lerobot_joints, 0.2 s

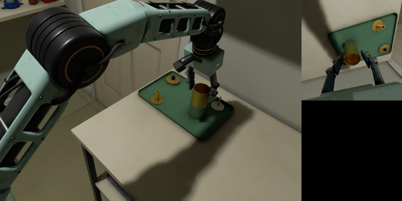R joints 11 38 11 66 -7 62 0, 695 -45 124, 26 0 -97, 0 100 0, 72. Torso joints 224. Base. Camera 141 -326 629, 54 49 -69, 71 -70 5
{"j1.pos": 10.7, "j2.pos": 37.7, "j3.pos": 11.0, "j4.pos": 66.3, "j5.pos": -6.6, "j6.pos": 61.5, "j7.pos": -0.5, "grip.pos": 52, "t1.pos": 223.7, "forward.pos": 0.0, "left.pos": 0.0, "turn_left.pos": 0.0}

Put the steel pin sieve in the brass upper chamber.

{"j1.pos": 10.4, "j2.pos": 37.4, "j3.pos": 11.0, "j4.pos": 61.7, "j5.pos": -6.3, "j6.pos": 66.4, "j7.pos": -0.7, "grip.pos": 52, "t1.pos": 223.7, "forward.pos": -0.1, "left.pos": 0.0, "turn_left.pos": 0.0}
